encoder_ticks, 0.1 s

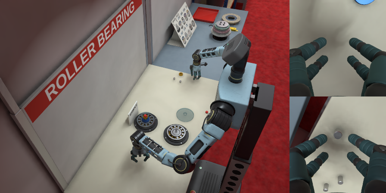R joints 13 69 -39 66 79 -60 -136, 370 -564 37, 0 0 -100, -56 83 0, 34, tips 19 -25 131, 19 25 131, -19 25 131, -19 -26 131. L joints 24 43 -32 86 48 -87 49, 470 330 84, 0 0 -100, -87 -49 0, 37, tips 18 27 131, 19 -27 131, -19 -26 131, -19 26 131. Torso joints 882. Base. Camera 49 1047 1499, 31 -62 -72, -92 -40 -5
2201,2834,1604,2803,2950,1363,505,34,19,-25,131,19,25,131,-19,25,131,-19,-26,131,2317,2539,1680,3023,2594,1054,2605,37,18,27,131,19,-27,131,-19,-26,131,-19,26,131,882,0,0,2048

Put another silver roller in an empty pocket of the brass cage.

2202,2811,1600,2775,2941,1380,493,14,19,-14,131,19,13,131,-19,13,131,-19,-14,131,2317,2539,1680,3023,2594,1054,2605,37,18,27,131,19,-27,131,-19,-26,131,-19,26,131,882,0,0,2048
